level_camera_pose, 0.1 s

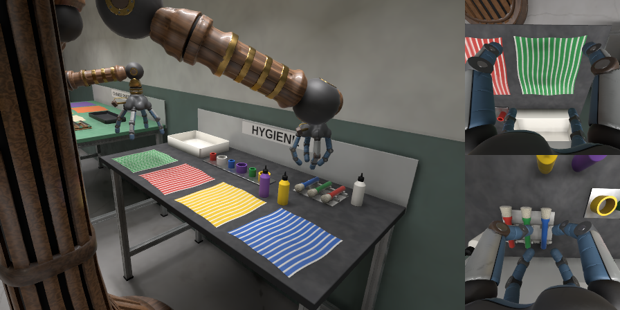R 321 395 1070, 0 100 -1, -1 1 100, 60, tips 0 -40 179, 40 0 179, 0 40 179, -40 0 179. L -450 360 1361, 0 100 0, -100 0 1, 195, tips 0 110 179, 110 0 179, 0 -110 179, -110 0 179. Base. Camera 529, 1 33 94, 100 -2 0
R580599518500600499499501600060t500500500i500500500m500500500r500500500 L387590590500600500400500501195t500500500i500500500m500500500r500500500 B500500500

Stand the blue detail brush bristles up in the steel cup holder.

R581602520500600500502500600060 L388590590
